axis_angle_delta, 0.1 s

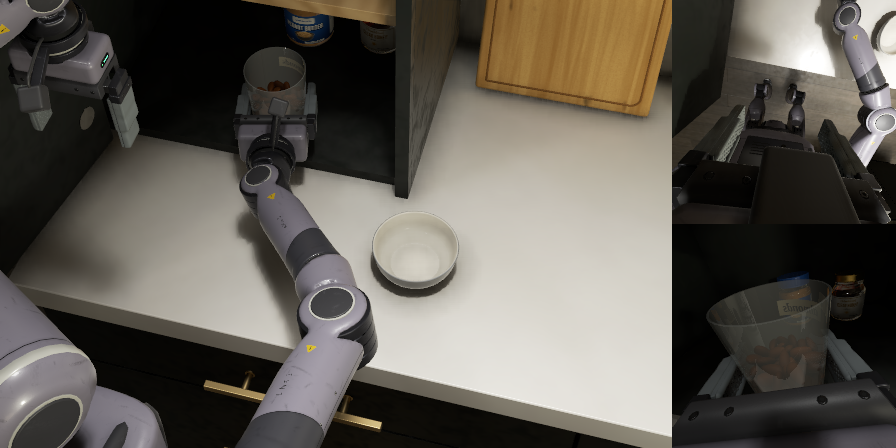R 768 -67 69, 96 24 -13, 24 -97 1, 86. L 404 14 380, 0 0 -100, 0 -100 0, 94. Camera -297 -510 1286, 56 19 -80, 28 -96 -4

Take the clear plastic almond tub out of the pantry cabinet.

right position: -3.4 -3.1 1.7; rotation: 0.00 0.00 -1.00 4.0; gripper: 6.5
left position: 0.0 0.0 0.0
